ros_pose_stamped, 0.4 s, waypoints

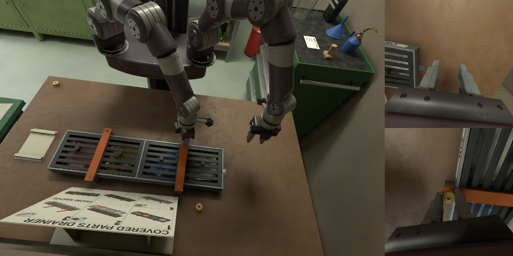R 362 162 71, 0 0 -100, 96 29 0, 28. L 370 445 146, 0 0 -100, 0 100 0, 42. Base. Camera 770 166 812, -53 3 -85, -8 99 8
right_pose: {position: {x: 0.3620, y: 0.1618, z: 0.0712}, orientation: {x: 0.597, y: 0.802, z: 0.000, w: 0.000}}
right_gripper: {position: 0.0277}
left_pose: {position: {x: 0.3703, y: 0.4446, z: 0.1459}, orientation: {x: -0.002, y: -1.000, z: 0.000, w: 0.001}}
left_gripper: {position: 0.0421}
base: {forward: 0.0000, left: 0.0000, turn_left: 0.000}

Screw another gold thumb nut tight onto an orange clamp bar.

right_pose: {position: {x: 0.3619, y: 0.1616, z: 0.0713}, orientation: {x: 0.839, y: 0.544, z: 0.004, w: 0.000}}
right_gripper: {position: 0.0170}
left_pose: {position: {x: 0.3702, y: 0.4448, z: 0.1458}, orientation: {x: -0.002, y: -1.000, z: 0.000, w: 0.001}}
